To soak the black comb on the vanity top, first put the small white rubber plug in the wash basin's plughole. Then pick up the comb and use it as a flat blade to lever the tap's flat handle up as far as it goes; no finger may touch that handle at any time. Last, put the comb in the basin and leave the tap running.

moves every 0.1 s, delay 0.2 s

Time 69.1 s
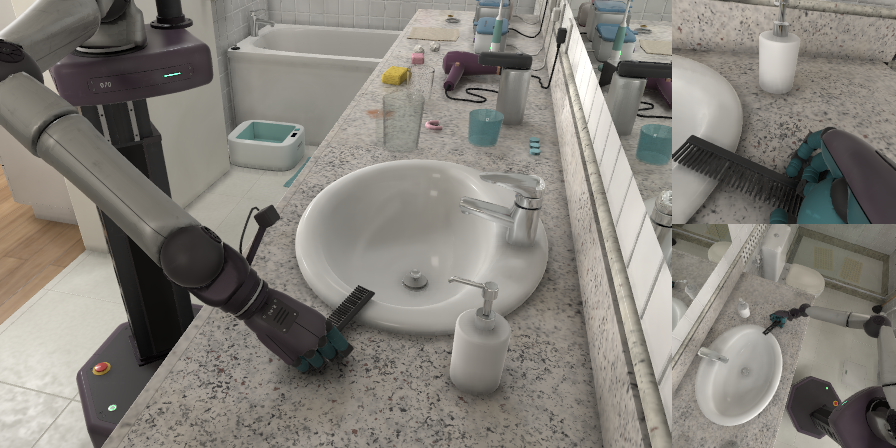C532 R495643397531587538578499438020t516521606i517570608m506543574r490540566l478539559e390557432

Ri501495500
R499502501501500500500t500501500i500499499
Rt500507499i500495497m500500498r500500499l501500499
Rt501513497i502490495m500500497r500500497l501500497
Rt501515496i502487494m500500497
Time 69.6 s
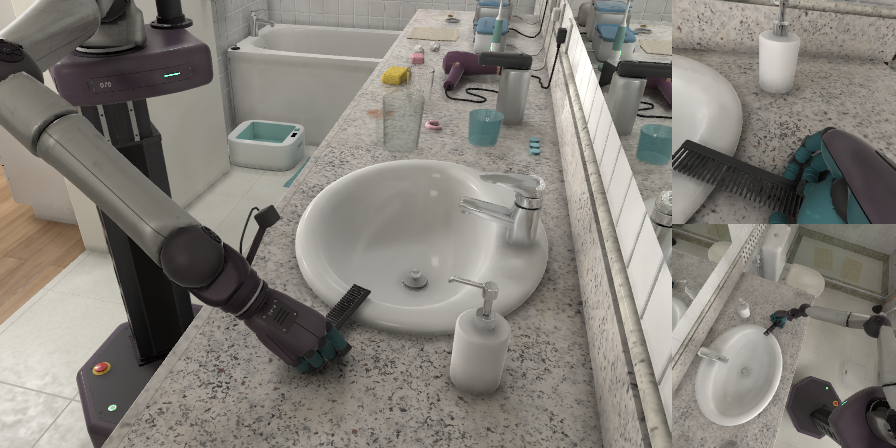C532 R495643397531587538578500438020t516519606i518564607m506543574r490540566l478539559e390557432

R499498502m500500497r500500497l501500497
R499491502t500515494i503484493m500500497r500500497
R501483504500500499500m500500497l500500498
R505476507499499498500t500509496i502488495m500500497r500500497l500500498e496486498
R514474516497497496500t499504498i501491497m500500497l500500498e496489499
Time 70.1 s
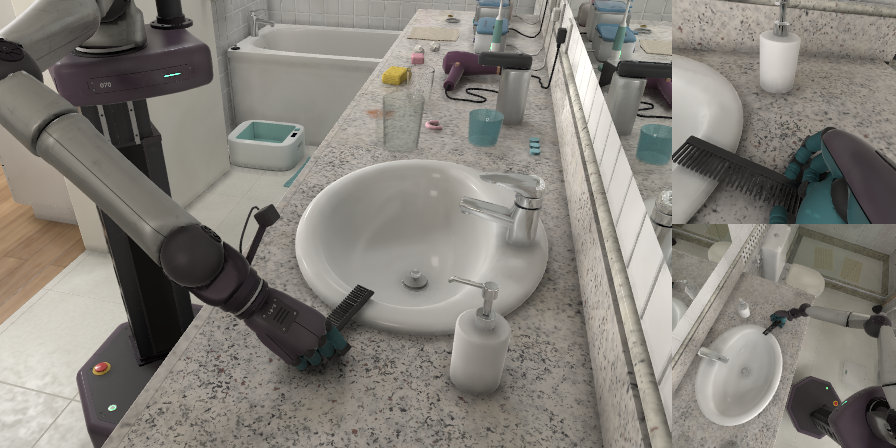C532 R495643397531587539579500438015t517524607i518565608m507543569r490540561l479539555e390556432

R526477528494495493500i501491496m500500497r500501497l500501498
R538479539491493489500i502490495m500500497
R545481547490492487500i502489495m500501498r500501498l500501499
R547482550489491486500
R547482551488491486500
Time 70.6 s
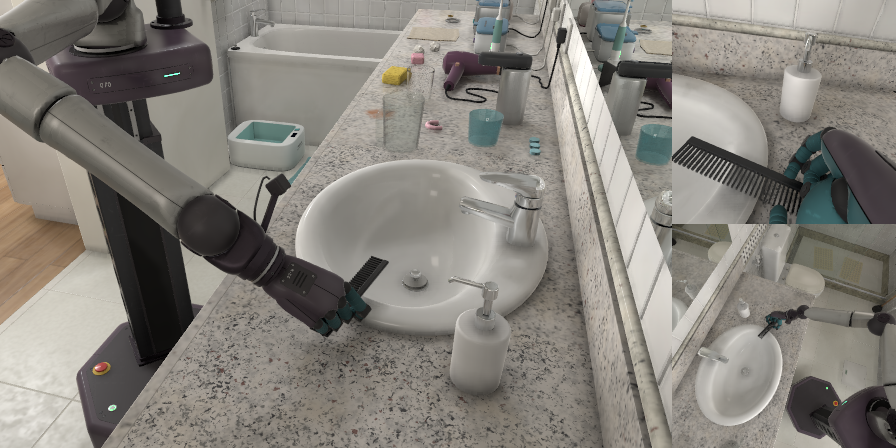C532 R504634406536587535581489443016t517524607i517566608m507544564r490541558l479540552e389552432

R548482551488491486500t499504497m500501499r499501499l500501499
R548483552488491486500
R548483551489491486500
R548483551489491486500
R547483549489491487500
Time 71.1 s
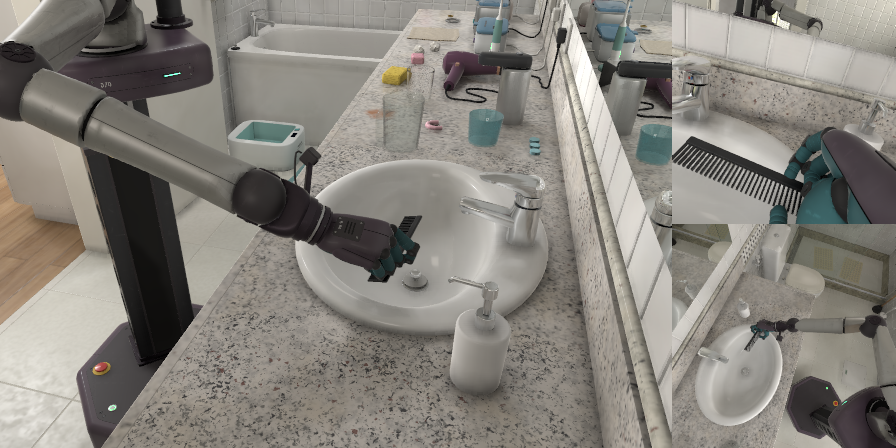C532 R524627426548584526584465457016t517524607i517565608m507545563r490542556l478542551e394558432

R546485545490492487500t499505497r500501499
R544487539491493489500
R542491530494495492500t499504497
R541493521496497495500
R541496514498499497500
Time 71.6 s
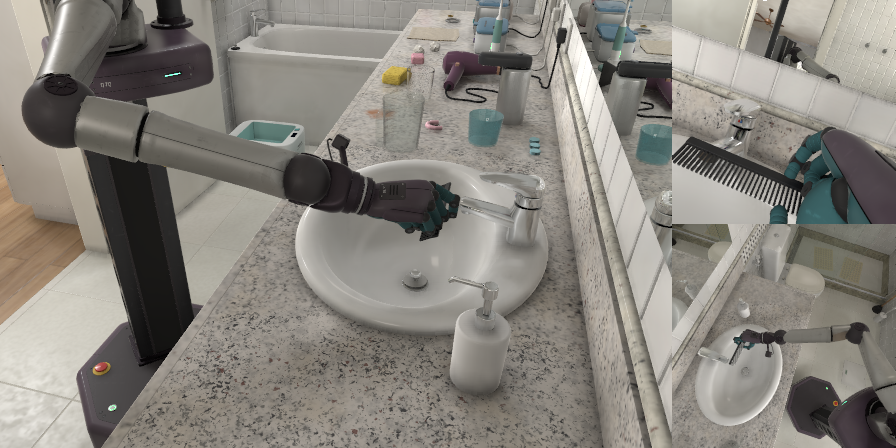C532 R543621444559578521580446473016t517524607i517565608m507545563r490543556l478542551e405569436

R538498509
R532499506t499505497
R522499504t499504497
R512498502
hold
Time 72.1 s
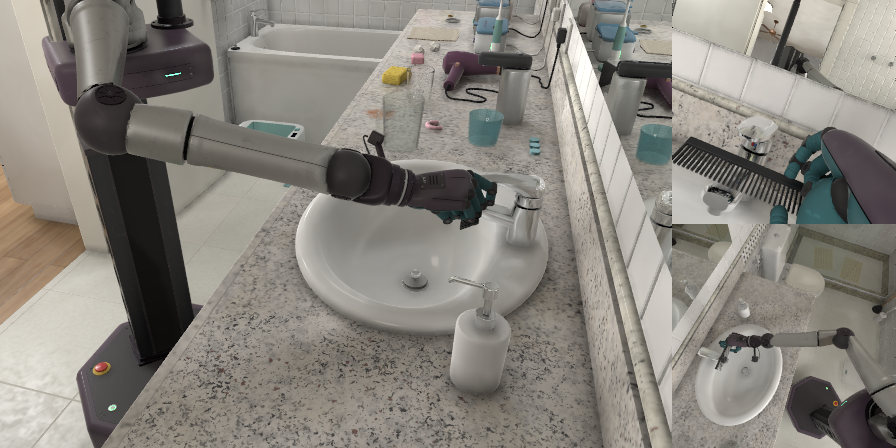C532 R559620449561576520579443476016t517524607i517565608m507545563r490543556l478542551e419574441

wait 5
R498498500
hold
hold
R498494500501499499500
R498490501502498499500
R498486501504497499500
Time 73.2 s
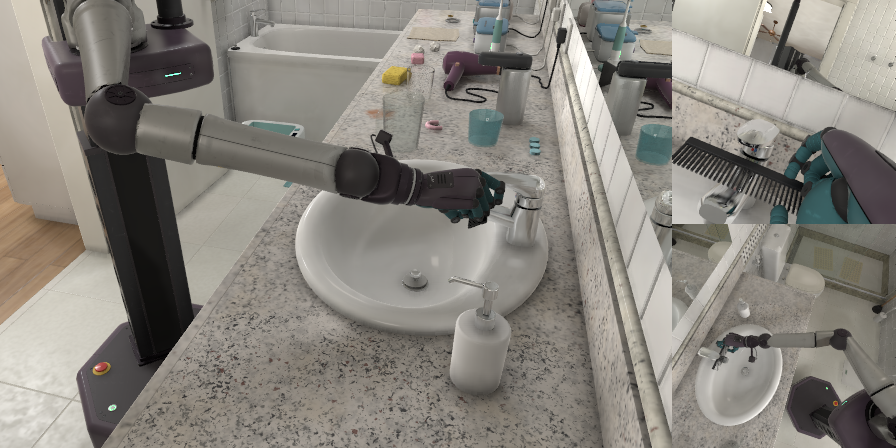C532 R561620449561576520579443476016t517524607i517565608m507545563r490543556l478542551e422575443

R499486500504496499500
R500485500504497499500
R501486500t498505497
R502484500t499506497i503487494
R502484500t500508496i503485493
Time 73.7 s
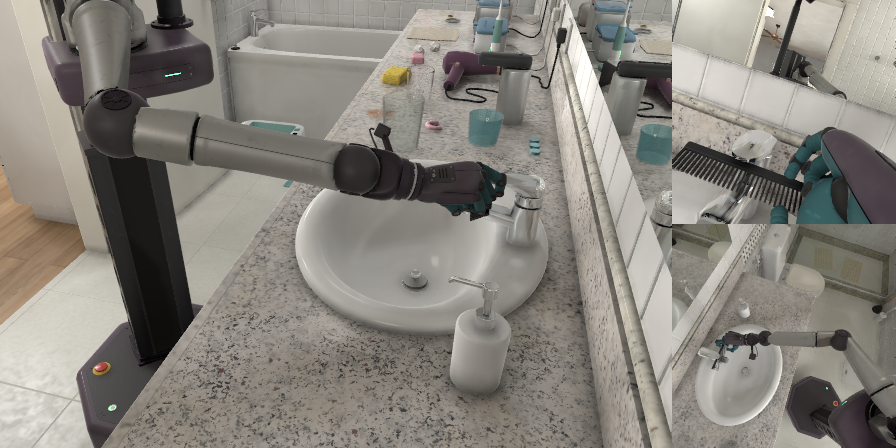C532 R561616449561575526579443476016t516525607i517566609m507545563r490543556l478542551e421577443

R503484500t501510496i503484492
R504484499t501511495i502483491
R505484499t502513494i503482490
R505486499t502513494
R504488499
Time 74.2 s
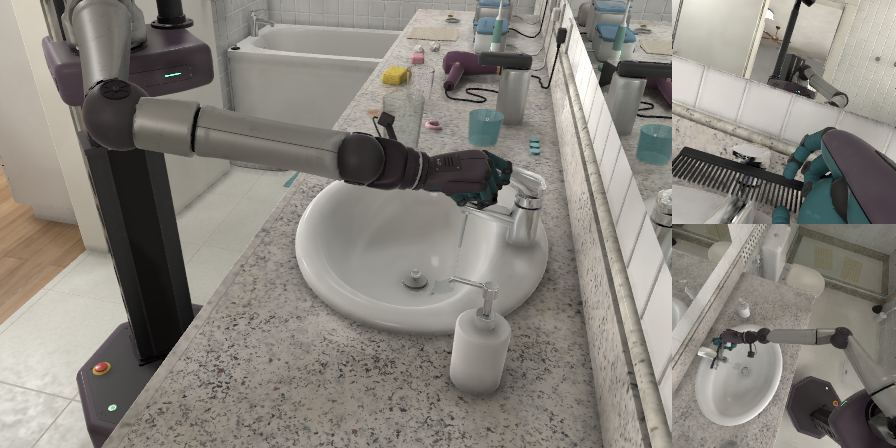C532 R563610449561574527579443476016t515525607i518565609m507545563r490543556l478542551e422572442

R503491500
R501493500
Rt506512495i494484491
hold
hold
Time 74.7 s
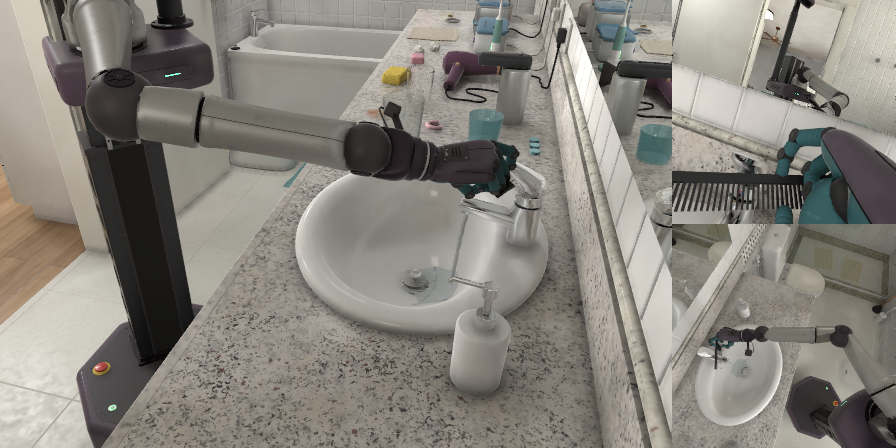C532 R565606448561574527579443476013t512526607i527564609m507545563r490543556l478542551e424569441

Rt506512494i498482490
hold
hold
hold
R500497499
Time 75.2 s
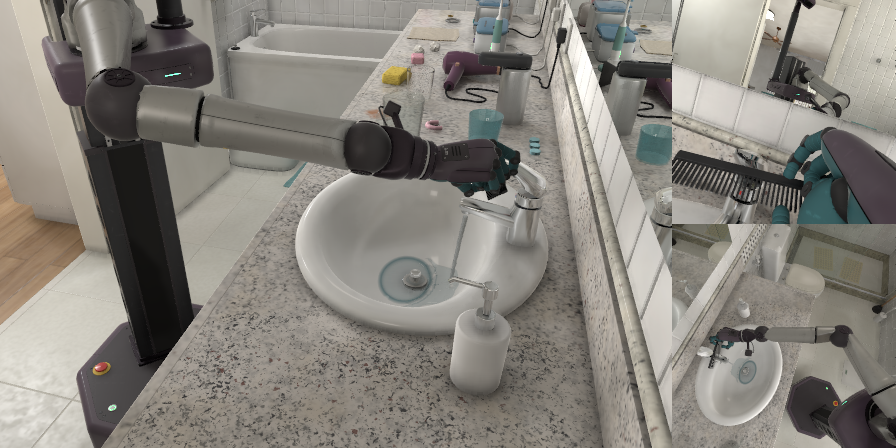C532 R565606449561574527579443477015t515525608i517565609m507545562r490543556l478542551e424569441

hold
hold
hold
hold
hold
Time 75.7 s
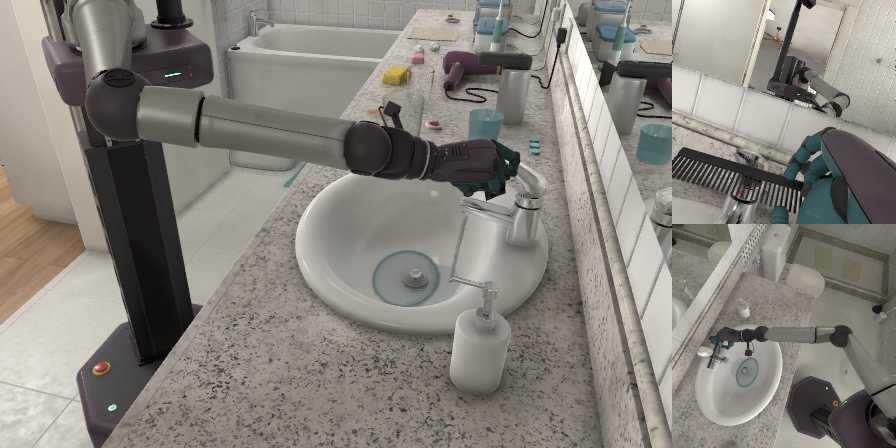C532 R565606449561574527579443477016t516525607i517565609m507545562r490543556l478542551e424569441

hold
hold
hold
hold
hold
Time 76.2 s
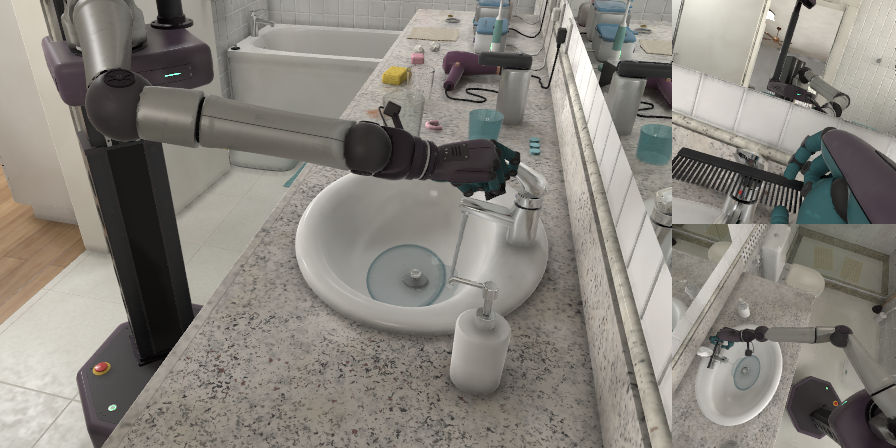C532 R565606449561574527579443477016t516525607i517565609m507545562r490543556l478542551e424569441

hold
hold
hold
hold
hold
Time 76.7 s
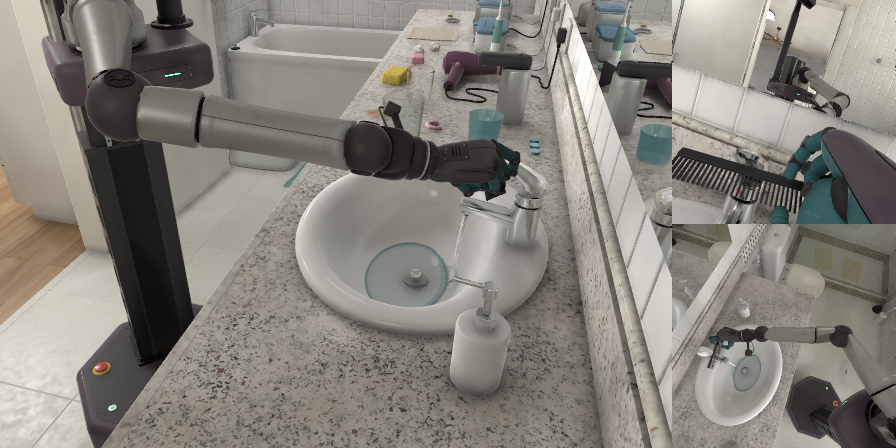C532 R565606449561574527579443477016t516525607i518565609m507545562r490543556l478542551e424569441

hold
hold
hold
hold
hold
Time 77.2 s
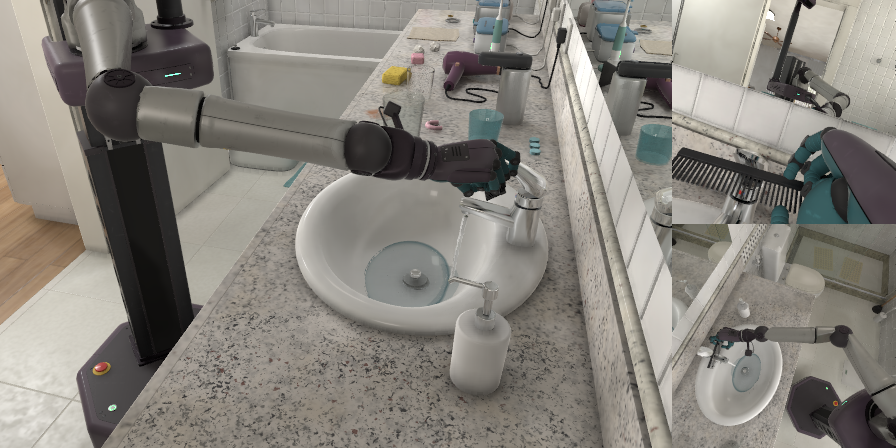C532 R565606449561574527579443477016t516525607i518565609m507545562r490543556l478542551e424569441

hold
hold
hold
hold
R494500501
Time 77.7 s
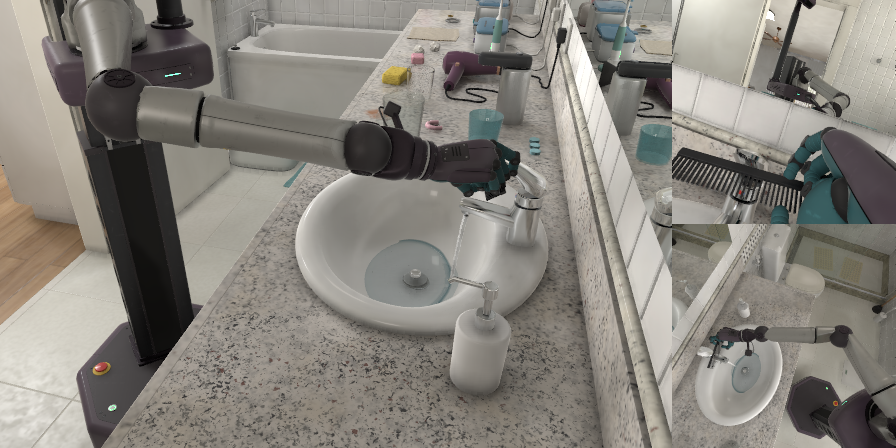C532 R565606449561574527579443477016t516525607i518565609m507545562r490543556l478542551e424569441

R487503503
R474508507
R462512510
R451518514501499502500
R447524516501498506500
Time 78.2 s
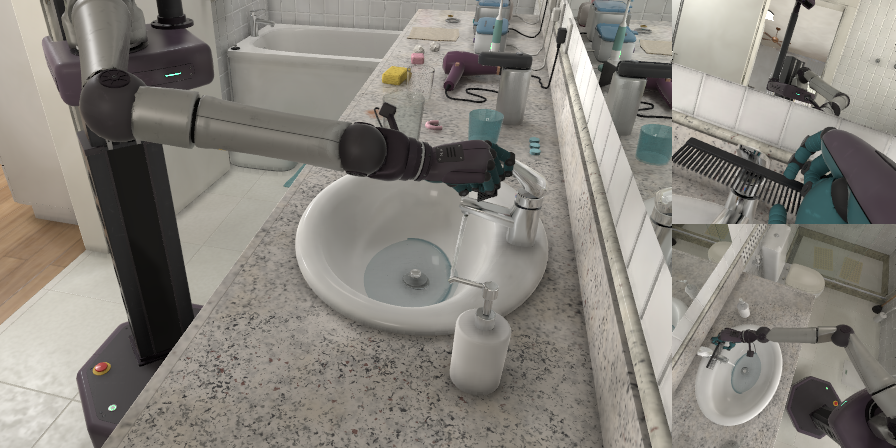C532 R562607449562574527579443476016t518525607i518565609m507545562r490543556l478542551e421569440

R453533516501495513500
R462540514501494519500
R473544510501493523500
R479545508501493524500
R482545506501493525500e528475503
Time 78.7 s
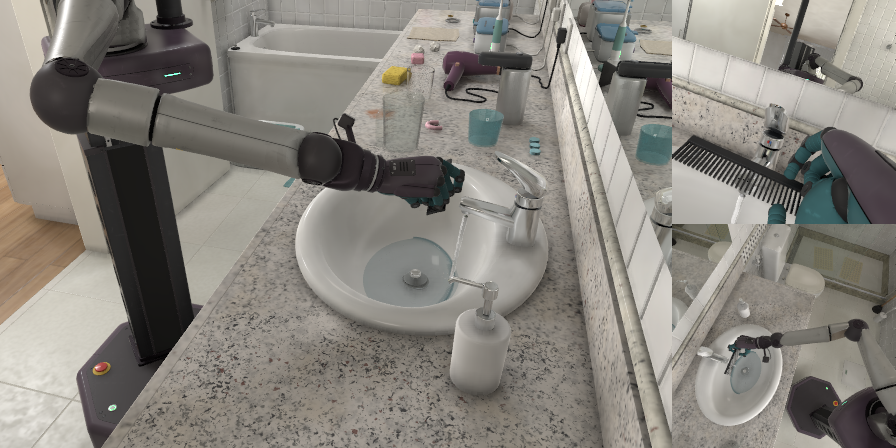C532 R543618455552580529585452479016t519525607i517565609m507545562r490543556l478542551e410562435

R483544507501492525500e530484506
R484544507501492525500e532490509
R484544507501492524500e537493512
R484545507501493524500e536500514
R484545507501493524500
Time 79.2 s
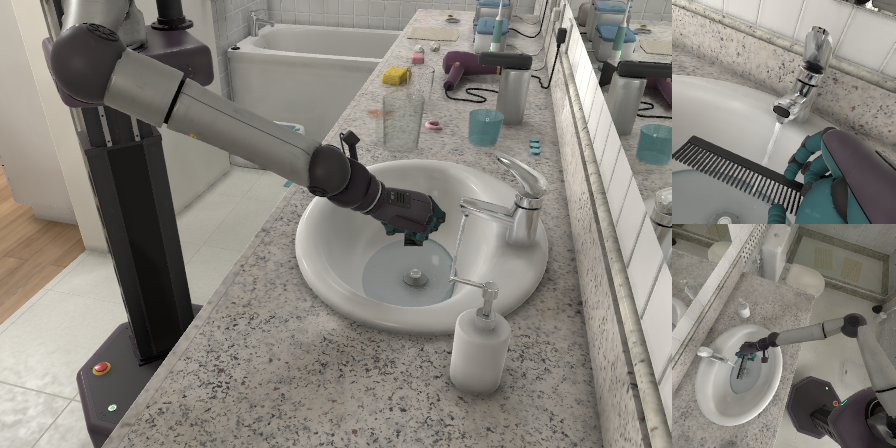C532 R535637458520592535598484488016t519525607i517565609m507545562r490543556l478542551e420552436

R487541507501494520500t499513494i503483490
R489535506500495516500
R492530504500497510500
R495526502500498506500t499508496i503487493
R497525501500499503500t498504498i502491496
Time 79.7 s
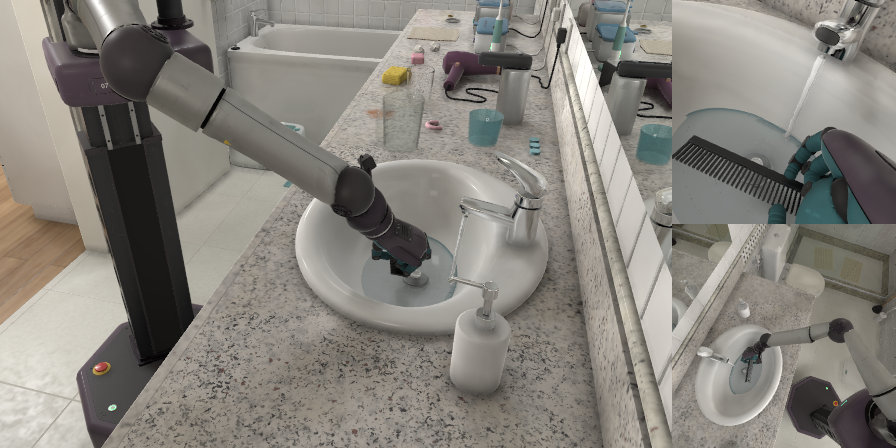C532 R528655461488592536599514497016t518525607i517565609m507545562r490543556l478542551e433555442

R498524500i502490495
R498525500i502489495
R499524501499500500500
R499520501
R499516501
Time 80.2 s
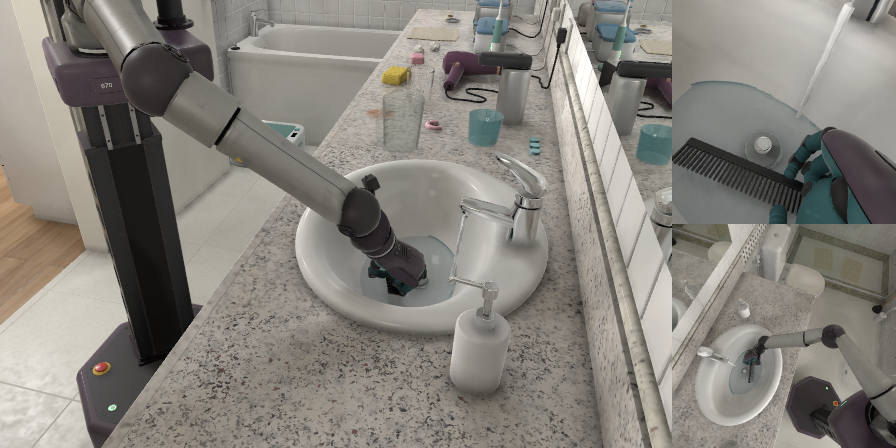C532 R527666461482591536598519499016t517525607i518566609m507545562r490543556l478542551e437562445

Rt500507496
Rt500507497
R499500500t500503499i500494497m500499503r500499502l500499501
Rt498497499i499504498m500498507r500499504l501498505
Rt498493501i498511499m500499506r500498508l500499506
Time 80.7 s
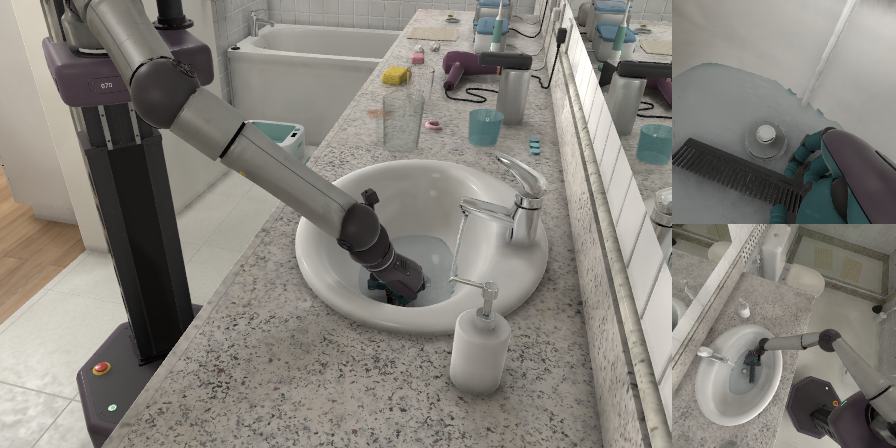C532 R527672461482592536598520499016t517525607i518566609m507545562r490543556l478542551e438567448

Rt498492500i499511499m500499508r500499505l501499507
Rt500494500m500500506
Rt501498499r500500502
hold
Rr500500502
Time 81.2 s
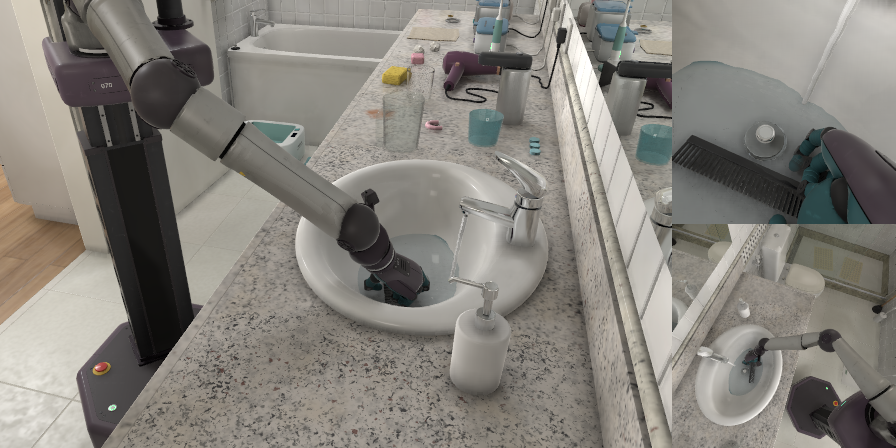C532 R527672461482592536598519499029t515516607i516577607m507543573r490541563l479539559e438567448

Rr500500502
hold
hold
hold
hold
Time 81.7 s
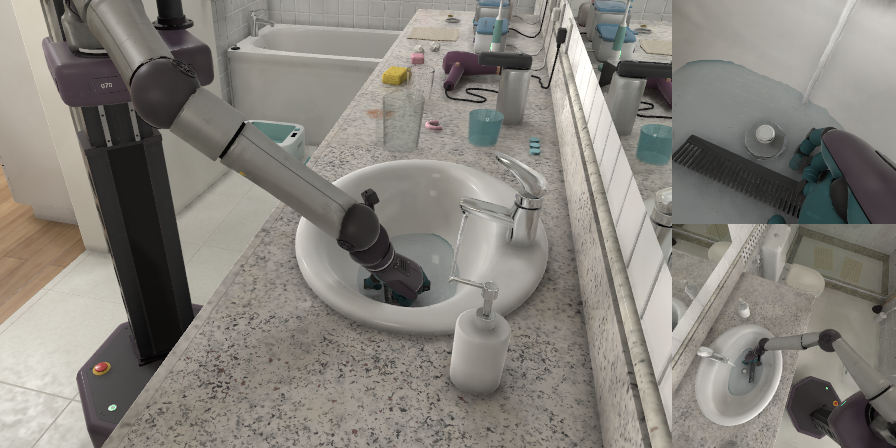C532 R527672461482592536598519499030t516516607i516578607m507543574r490540566l479539559e438567448

R499493499
R498487497
R496478494
R494472492
R490462490
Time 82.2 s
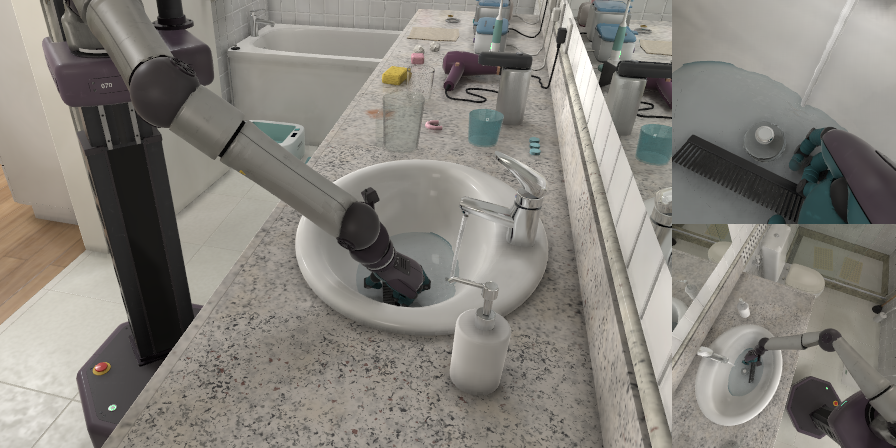C532 R527671461482592536598519498030t516516607i516578607m507543574r490540566l479539559e438566447

R487454488e481467483
R483446486e478459482
R481441485e475456483
R480439484e473454485
R480438484e474456488
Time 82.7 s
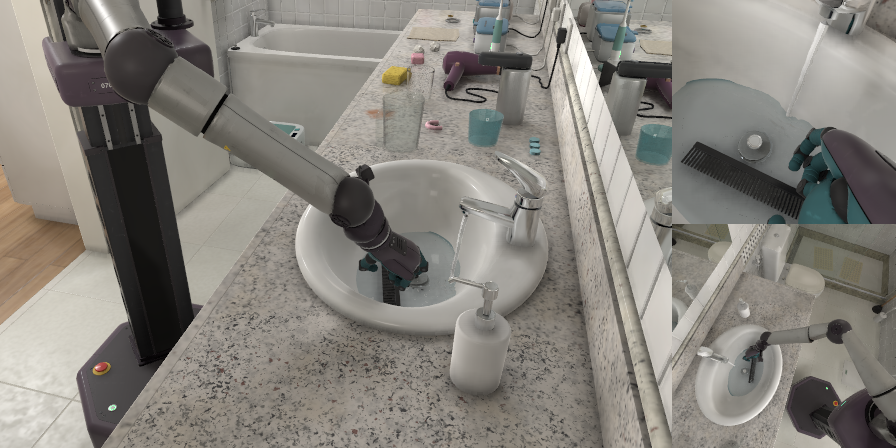C532 R523656457483592535598519498030t516516607i516578607m507543574r490540566l479539559e432554441

R480438484e474457491
R481439485e473461493
R483447487e478466496
R486458490e483474498
R491474494e488485499
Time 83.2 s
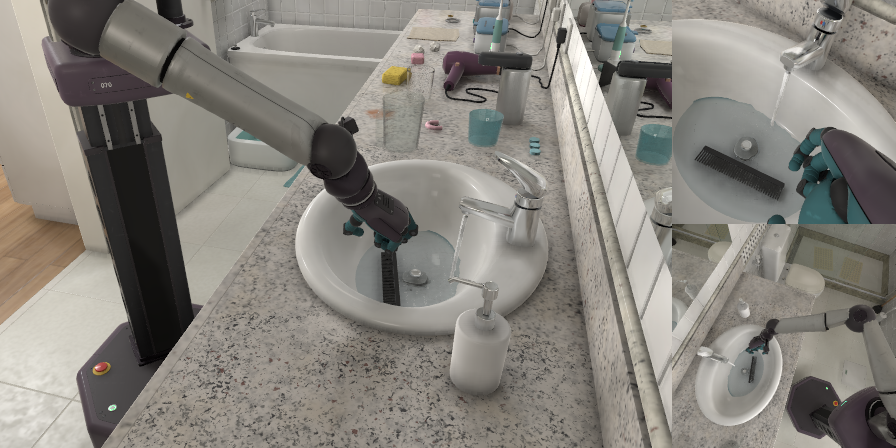C532 R516631450483592535598519498030t516516607i516578607m507543574r490540566l479539559e421535436

hold
hold
R499498500
hold
hold
